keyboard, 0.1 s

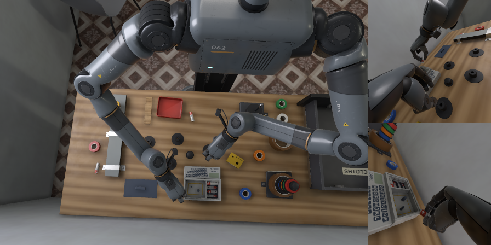R -24 1045 -64, 7 95 -30, 59 -28 -76, 8, tips 17 33 123, 24 58 125, 6 58 124, -13 42 57. L 110 1027 120, -14 99 1, 55 7 83, 25, tips 16 -26 123, 25 -68 125, 6 -67 124, -13 -40 67. Base. Camera 1129, 0 97 22, 100 0 0

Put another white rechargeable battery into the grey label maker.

R> d15 r3 s1 k2 e5 l3 x8 L> a5 f3 w26 k3 e7 x1 thumb 1 0 0 index 0 1 -1
